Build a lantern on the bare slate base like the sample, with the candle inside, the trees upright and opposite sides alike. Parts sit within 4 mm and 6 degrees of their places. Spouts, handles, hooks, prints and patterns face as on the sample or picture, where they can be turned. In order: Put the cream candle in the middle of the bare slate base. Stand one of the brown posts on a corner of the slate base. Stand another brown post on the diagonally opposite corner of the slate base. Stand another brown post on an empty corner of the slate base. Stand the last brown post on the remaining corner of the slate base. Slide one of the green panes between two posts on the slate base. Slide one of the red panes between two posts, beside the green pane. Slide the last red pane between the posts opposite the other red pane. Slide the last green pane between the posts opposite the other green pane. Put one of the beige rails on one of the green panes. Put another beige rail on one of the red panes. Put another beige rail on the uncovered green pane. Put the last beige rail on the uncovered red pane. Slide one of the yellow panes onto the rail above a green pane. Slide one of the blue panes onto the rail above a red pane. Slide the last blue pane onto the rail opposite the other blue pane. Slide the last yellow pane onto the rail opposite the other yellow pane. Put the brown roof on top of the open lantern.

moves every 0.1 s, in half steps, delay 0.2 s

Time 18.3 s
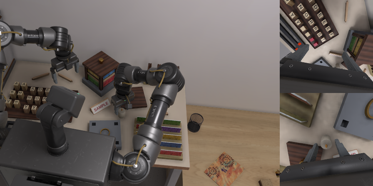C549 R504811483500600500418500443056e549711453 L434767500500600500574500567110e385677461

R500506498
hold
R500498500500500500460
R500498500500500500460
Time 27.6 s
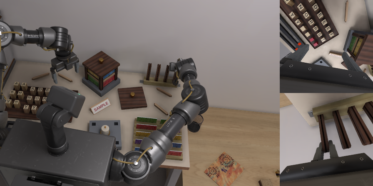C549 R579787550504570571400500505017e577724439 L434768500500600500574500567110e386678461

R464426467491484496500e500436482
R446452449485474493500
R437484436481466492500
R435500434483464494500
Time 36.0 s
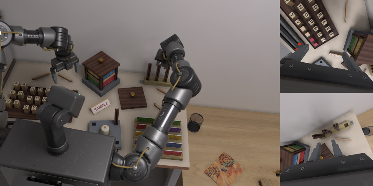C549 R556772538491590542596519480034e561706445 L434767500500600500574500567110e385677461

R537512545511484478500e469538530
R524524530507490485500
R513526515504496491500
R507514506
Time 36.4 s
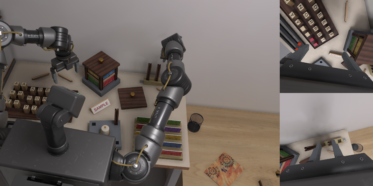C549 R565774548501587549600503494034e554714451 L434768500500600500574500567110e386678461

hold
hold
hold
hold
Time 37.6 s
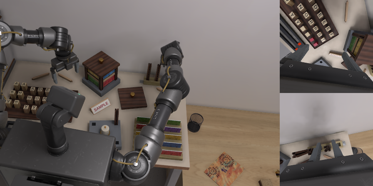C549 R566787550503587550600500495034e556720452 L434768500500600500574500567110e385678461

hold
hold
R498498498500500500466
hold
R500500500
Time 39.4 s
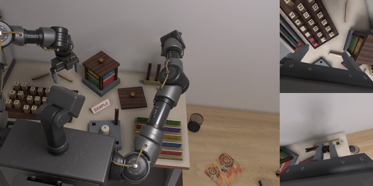C549 R563763546504587549599501490017e554704448 L434768500500600500574500567110e386678461

R433472415491530504500
R430486410493532505500
R428492410493530503500e503452468
R430496412493530503500e482438469
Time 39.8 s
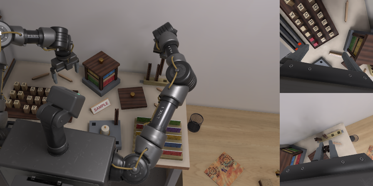C549 R551754530511589543596502471017e559694440 L434767499500600500574500567110e386678461

R428496410491532502500e465434472
R427496407493534503500e459438474
R429496408494534501500e454442477
R430496410494532501500e446444477
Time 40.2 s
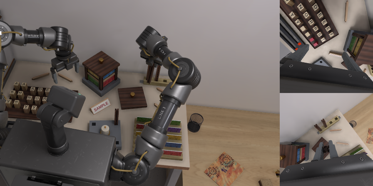C549 R537752512518591537587502451017e554681434 L434767500500600500574500567110e386678461

R428496410496532501500e436442475
R429496408496534499500e432448474
R428494410496534499500e428452473
R428494410496532499500e426456473
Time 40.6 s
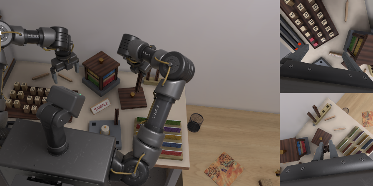C549 R523751493526592530574501432017e542669428 L434768500500600500574500567110e386678461

R428494410497532497500e429464478
R429496408498532498500e439480490
R428496410499534496500e441488497
R428494410499534496500e434488493
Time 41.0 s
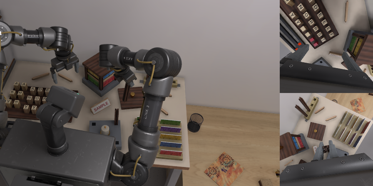C549 R508750475534591522556499417017e529662424 L434767500500600500574500567110e386678461

R426494409501532496500e429486488
R426496409501532494500e427488485
R428500410501532494500e425494487
R433512415501530494500e430502494
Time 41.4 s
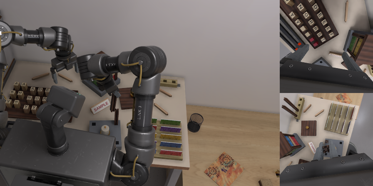C549 R494748456541590515536499407017e515659421 L434768500500600500574500567110e386677461

R439526425501526494500e433512505
R452540442501520496500e445520516
R463550455500516498500
R476554470498512498500
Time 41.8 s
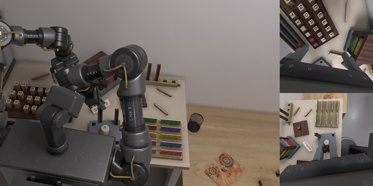C549 R481751440548587508517500401017e501661421 L434767499500600500574500567110e386677461

R485560478
R491562488500504500500
R494564492e485558556
R497564497e488568563
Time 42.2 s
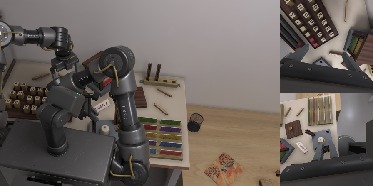C549 R477763434550586505510500400017e495668428 L434767500500600500574500567110e386677461

R500564500e487566557
R502556500
R500544498
R498524498
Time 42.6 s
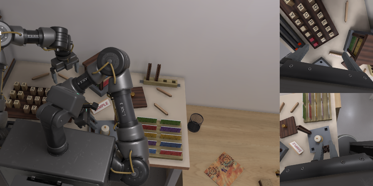C549 R476776434550587504509500400017e492681439 L434767500500600500574500567110e385677461

hold
hold
hold
R502504500
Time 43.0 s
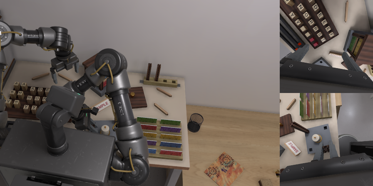C549 R476780434550587505509500400017e491683441 L434767500500600500574500567110e386677461

R500510500e499520512
R500514500
R500516502
R500520502
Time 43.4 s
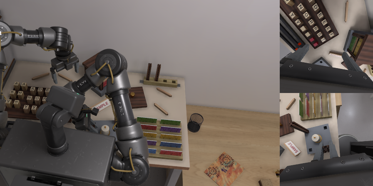C549 R476782434550587504509500400017e491686443 L434768500500600500574500567110e385678461

R500526498
R500530498e490530516
R500534500500500500500e493538521
R500532500e494536519
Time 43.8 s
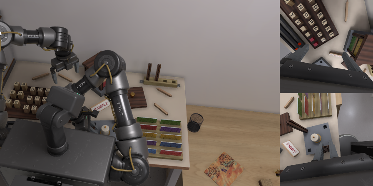C549 R476786434550587505509501400017e489690445 L434767499500600500574500567110e386677461

R500528500e495528513
R500518500e498516508
Re497510503
R500510500
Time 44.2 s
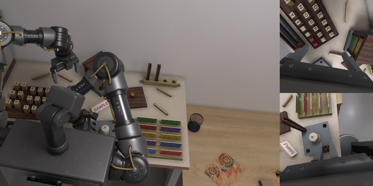C549 R476789434550586505509501400018e488694447 L434767499500600500574500567110e386677461

R500504500
R500502500
hold
hold
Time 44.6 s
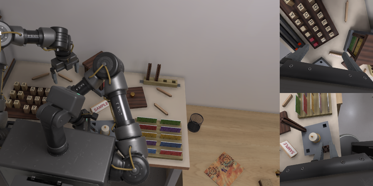C549 R476789434550586505509500400017e488693446 L434768500500600500574500567110e385678461

R500502500500500502517
hold
hold
hold
hold
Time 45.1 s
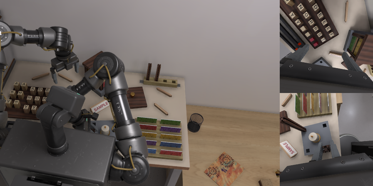C549 R476790434550587505509500400034e489693447 L434767500500600500574500567110e385678461

hold
R500486498
R500466500
R503440505e515434462
R506418510500496500500e521400437
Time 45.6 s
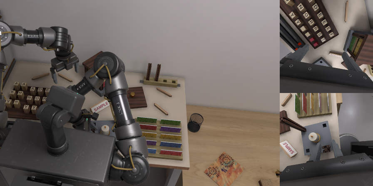C549 R476788434550587504509500400034e490691446 L434767500500600500574500567110e386677461

R517408526498490502500e533384417
R528412547497482505500e550400423
R543434573496476507500e565436451
R553464592496470509500e570470483
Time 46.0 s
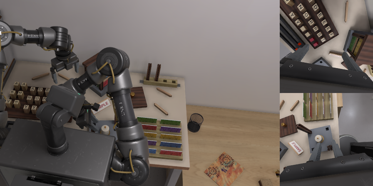C549 R478771438549587506514499401034e497670431 L434767499500600500574500567110e386678461

R558490604496466507500e564488500
R557502608496462507500e561500510
R558508606499462506500
R556510603499462506500
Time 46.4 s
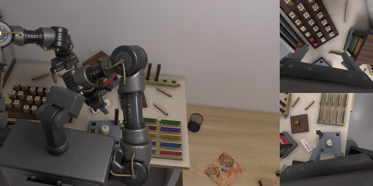C549 R489764457541590513535498406034e510666430 L434768500500600500574500567110e385677461

R558512604501462504500
R560512604501462504500e559522520
R558512604501462504500e557526519
R556510603503462503500e566540527
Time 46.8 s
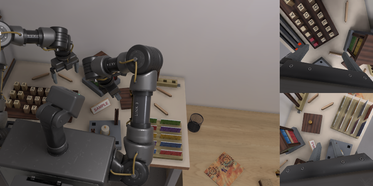C549 R501766478533592522559498419034e524670434 L434767500500600500574500567110e385677461

R556512605506462501500e574556533
R558512606506464501500e569558532
R558514606504464501500e559558528
R558512606506462499500e550556524
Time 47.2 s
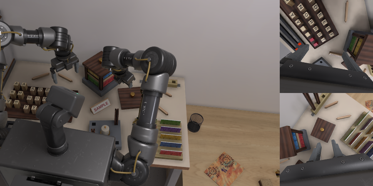C549 R512768500524592530578501437034e537680440 L434767499500600500574500567110e385677461

R558512604507462497500e540554522
R556510603509462498500e532554524
R554510605509464498500e527562527
R556512605509464496500e522574532
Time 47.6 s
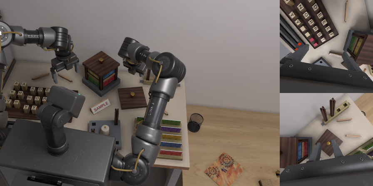C549 R524770521515591538592502460034e546690445 L434767500500600500574500567110e385678461

R555514601509464496500
R550512594511468496500
R536516574509474496500e486556527
R520526546507484497500
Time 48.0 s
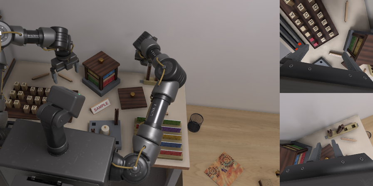C549 R536772542506589546599501485034e547703451 L434768500500600500574500567110e385677461

R509530523504492499500
hold
hold
hold
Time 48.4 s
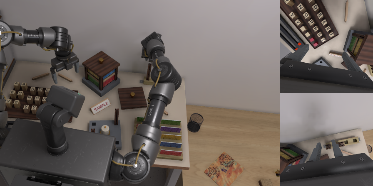C549 R540776551502587550600500495034e546710454 L434768500500600500574500567110e386677461

hold
hold
hold
hold
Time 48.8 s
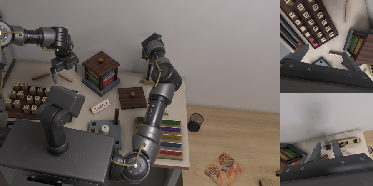C549 R540777551502586550600500495034e546710454 L434767500500600500574500567110e386677461

R498500500
hold
hold
hold
R500516500
